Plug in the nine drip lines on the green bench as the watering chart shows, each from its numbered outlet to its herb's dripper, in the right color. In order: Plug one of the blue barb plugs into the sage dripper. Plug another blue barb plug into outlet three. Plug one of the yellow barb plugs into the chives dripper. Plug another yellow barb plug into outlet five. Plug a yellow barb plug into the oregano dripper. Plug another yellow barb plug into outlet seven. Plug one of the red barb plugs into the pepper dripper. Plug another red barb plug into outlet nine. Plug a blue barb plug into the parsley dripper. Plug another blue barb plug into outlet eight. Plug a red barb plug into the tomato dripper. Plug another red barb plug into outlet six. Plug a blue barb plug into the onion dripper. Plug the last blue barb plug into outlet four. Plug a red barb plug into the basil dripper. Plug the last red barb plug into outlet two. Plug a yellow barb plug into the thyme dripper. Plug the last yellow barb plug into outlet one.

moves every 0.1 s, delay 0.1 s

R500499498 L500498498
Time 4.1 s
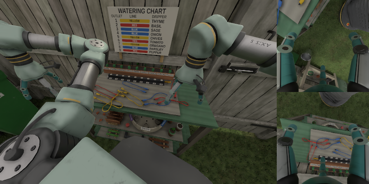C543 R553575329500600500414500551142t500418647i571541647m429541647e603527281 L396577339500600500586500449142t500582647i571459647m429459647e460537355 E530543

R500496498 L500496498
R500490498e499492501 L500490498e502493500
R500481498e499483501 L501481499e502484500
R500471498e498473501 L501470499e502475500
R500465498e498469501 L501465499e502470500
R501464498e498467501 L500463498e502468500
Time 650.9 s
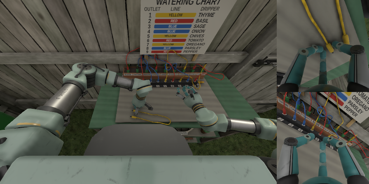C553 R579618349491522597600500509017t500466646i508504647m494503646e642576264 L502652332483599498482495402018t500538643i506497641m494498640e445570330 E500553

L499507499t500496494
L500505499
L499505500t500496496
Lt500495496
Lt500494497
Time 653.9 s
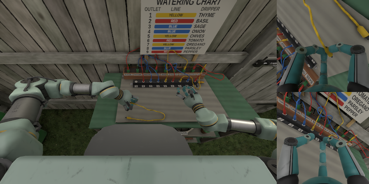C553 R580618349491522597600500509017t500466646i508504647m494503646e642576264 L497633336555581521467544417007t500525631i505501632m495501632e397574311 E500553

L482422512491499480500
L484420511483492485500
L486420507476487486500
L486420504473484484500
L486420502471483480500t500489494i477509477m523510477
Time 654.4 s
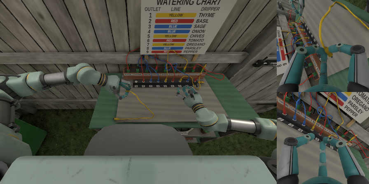C553 R580618349491522597600500509017t500466646i508504647m494503646e642576264 L491605341575565515481543412007t500525631i505501632m495501632e383562302 E500553

L485420501473483477500t500487493i475510474m525511474
L485420501476484475500e482490479
L485421500480485476500
L486422499484486478500i475510473
L488427498488487484500
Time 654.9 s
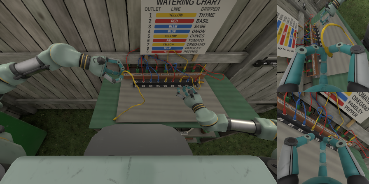C553 R580618349491522597600500509017t500466646i508504647m494503646e643576264 L486574342587547513509511401007t500525631i505501632m495501632e377556295 E500553

L491435497491489489500t500490495i478509479m521509479
L494448497t500493497i481507483m519507483
L497460498
L499470498t500492496i481507482
L500475498
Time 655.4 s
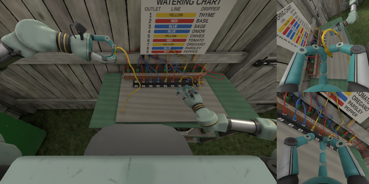C553 R580618349491522597600500509017t500466646i508504647m494503646e642576265 L482550342591536520523497403008t500525631i505501632m495501632e374550291 E500553

L500479498
L500480499
L500482499
L500482499
L500483498
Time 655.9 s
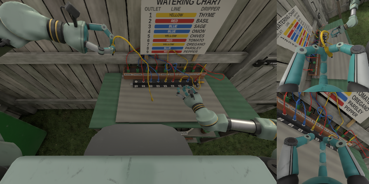C553 R580618349491522597600500509017t500466646i508504647m494503646e642576264 L482542342591535520523496403008t500525631i505501632m495501632e375546293 E500553

L500483498e502490502
L500483499
L499483499
L499485499
L500487498
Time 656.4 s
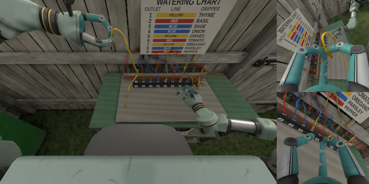C553 R580618349491522597600500509017t500466646i508504647m494503646e642576264 L482536342591535520523497403008t500525631i505501632m495501632e375543293 E500553

L500491498
hold
hold
hold
hold
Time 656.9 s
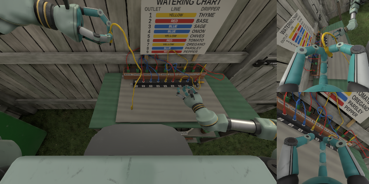C553 R580618349491522597600500509017t500466646i508504647m494503646e642576264 L482533342591535520523496403008t500525631i505501632m495501632e376541294 E500553

hold
hold
hold
hold
hold
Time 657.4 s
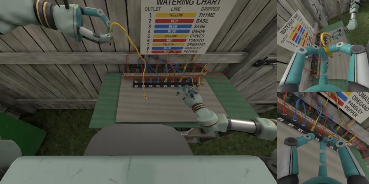C553 R580618349491522597600500509017t500466646i508504647m494503646e642576264 L482533342591535520523496403008t500525631i505501632m495501632e376541294 E500553

hold
hold
hold
hold
hold
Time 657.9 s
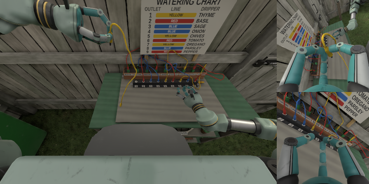C553 R580618349491522597600500509017t500466646i508504647m494503646e642576264 L482533342591535520523496403008t500525631i505501632m495501632e376541294 E500553

hold
hold
hold
hold
hold
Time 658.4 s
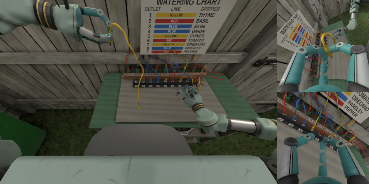C553 R580618349491522597600500509017t500466646i508504647m494503646e642576264 L482533342591535520523496403008t500525631i505501632m495501632e376541294 E500553

hold
hold
hold
hold
hold
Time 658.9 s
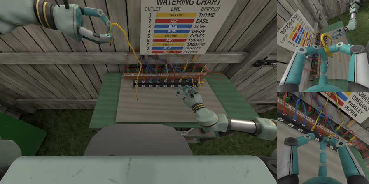C553 R580618349491522597600500509017t500466646i508504647m494503646e642576264 L482533342591535520523496403008t500525631i505501632m495501632e376541294 E500553

hold
hold
hold
hold
hold
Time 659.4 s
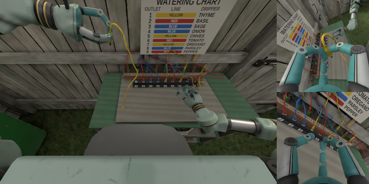C553 R580618349491522597600500509017t500466646i508504647m494503646e642576264 L482533342591535520523496403008t500525631i505501632m495501632e376541294 E500553

hold
hold
hold
hold
hold
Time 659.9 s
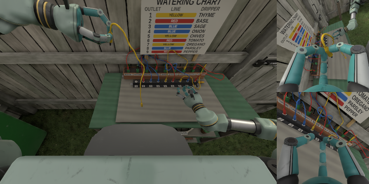C553 R580618349491522597600500509017t500466646i508504647m494503646e642576264 L482533342591535520523496403008t500525631i505501632m495501632e376541294 E500553

hold
hold
hold
hold
hold
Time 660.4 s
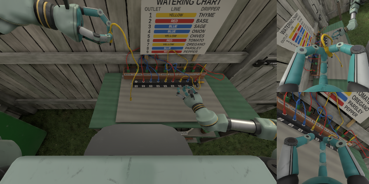C553 R580618349491522597600500509017t500466646i508504647m494503646e642576264 L482533342591535520523496403008t500525631i505501632m495501632e376541294 E500553

hold
hold
hold
hold
hold
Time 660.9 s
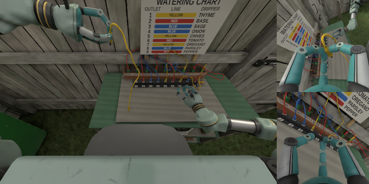C553 R580618349491522597600500509017t500466646i508504647m494503646e642576264 L482533342591535520523496403008t500525631i505501632m495501632e376541294 E500553

hold
hold
hold
hold
hold
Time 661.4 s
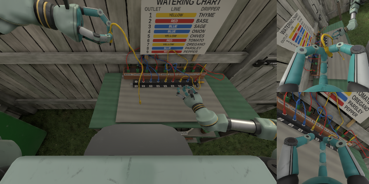C553 R580618349491522597600500509017t500466646i508504647m494503646e642576264 L482533342591535520523496403008t500525631i505501632m495501632e376541294 E500553

hold
hold
hold
hold
hold
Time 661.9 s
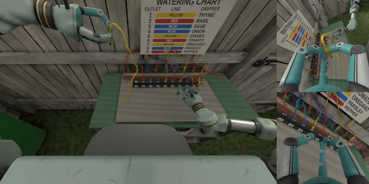C553 R580618349491522597600500509017t500466646i508504647m494503646e642576264 L482533342591535520523496403008t500525631i505501632m495501632e376541294 E500553

hold
hold
hold
hold
hold
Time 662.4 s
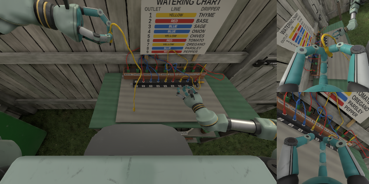C553 R580618349491522597600500509017t500466646i508504647m494503646e642576264 L482533342591535520523496403008t500525631i505501632m495501632e376541294 E500553

hold
hold
hold
hold
hold
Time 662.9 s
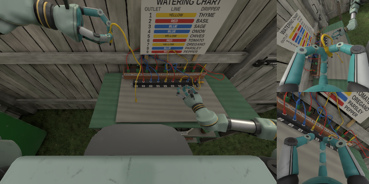C553 R580618349491522597600500509017t500466646i508504647m494503646e642576264 L482533342591535520523496403008t500525631i505501632m495501632e376541294 E500553

hold
hold
hold
hold
hold
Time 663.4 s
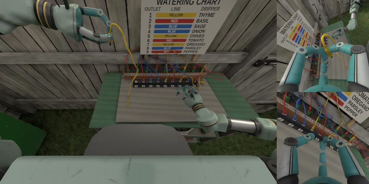C553 R580618349491522597600500509017t500466646i508504647m494503646e642576264 L482533342591535520523496403008t500525631i505501632m495501632e376541294 E500553

hold
hold
hold
hold
hold
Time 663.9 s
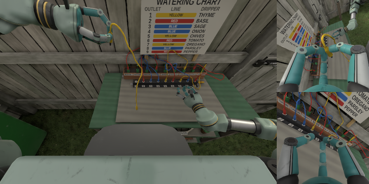C553 R580618349491522597600500509017t500466646i508504647m494503646e642576264 L482533342591535520523496403008t500525631i505501632m495501632e376541294 E500553

hold
hold
hold
hold
hold
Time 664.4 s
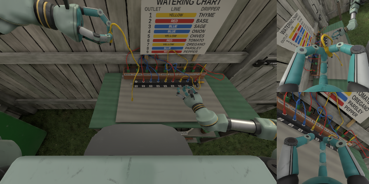C553 R580618349491522597600500509017t500466646i508504647m494503646e642576264 L482533342591535520523496403008t500525631i505501632m495501632e376541294 E500553

hold
hold
hold
hold
hold
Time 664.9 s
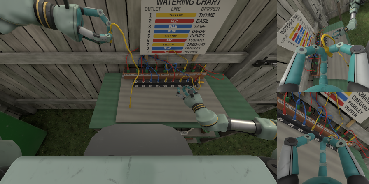C553 R580618349491522597600500509017t500466646i508504647m494503646e642576264 L482533342591535520523496403008t500525631i505501632m495501632e376541294 E500553

hold
hold
hold
hold
hold
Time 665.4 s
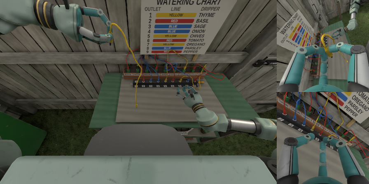C553 R580618349491522597600500509017t500466646i508504647m494503646e642576264 L482533342591535520523496403008t500525631i505501632m495501632e376541294 E500553

hold
hold
hold
hold
hold
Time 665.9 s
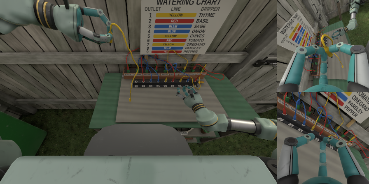C553 R580618349491522597600500509017t500466646i508504647m494503646e642576264 L482533342591535520523496403008t500525631i505501632m495501632e376541294 E500553

hold
hold
hold
hold
hold
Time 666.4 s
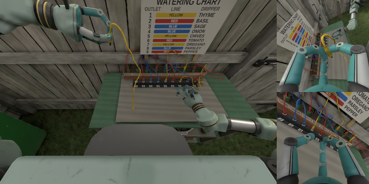C553 R580618349491522597600500509017t500466646i508504647m494503646e642576264 L482533342591535520523496403008t500525631i505501632m495501632e376541294 E500553

hold
hold
hold
hold
hold
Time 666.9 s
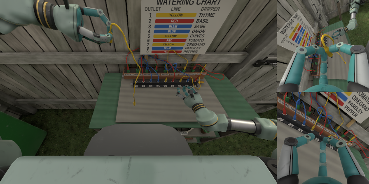C553 R580618349491522597600500509017t500466646i508504647m494503646e642576264 L482533342591535520523496403008t500525631i505501632m495501632e376541294 E500553

hold
hold
hold
hold
hold
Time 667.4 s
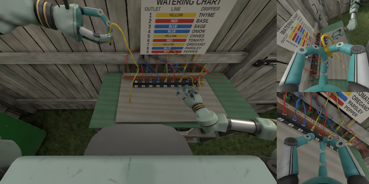C553 R580618349491522597600500509017t500466646i508504647m494503646e642576264 L482533342591535520523496403008t500525631i505501632m495501632e376541294 E500553

hold
hold
hold
hold
hold
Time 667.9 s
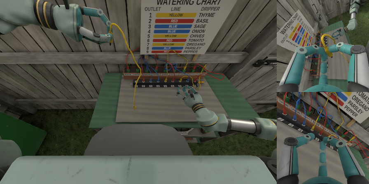C553 R580618349491522597600500509017t500466646i508504647m494503646e642576264 L482533342591535520523496403008t500525631i505501632m495501632e376541294 E500553

hold
hold
hold
hold
hold
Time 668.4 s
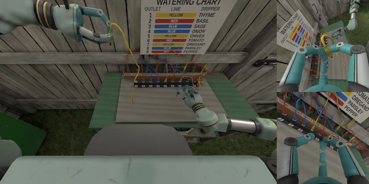C553 R580618349491522597600500509017t500466646i508504647m494503646e642576264 L482533342591535520523496403008t500525631i505501632m495501632e376541294 E500553

hold
hold
hold
hold
hold
